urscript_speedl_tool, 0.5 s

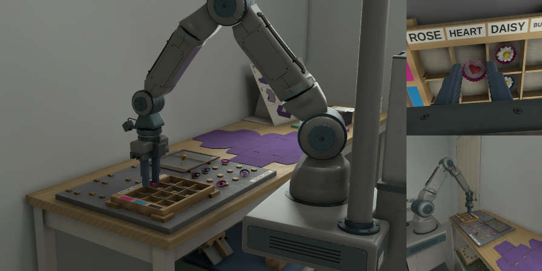R -146 504 1450, 1 100 0, 59 0 81, 30. Base. Camera 1374, 0 25 97, 100 0 0

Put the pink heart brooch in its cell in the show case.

speedl(in_tool([0.004, -0.009, 0.007, 0.00, 0.00, 0.00]), a=5)
rq_move(187)
set_base([0.000, 0.000, 0.000])
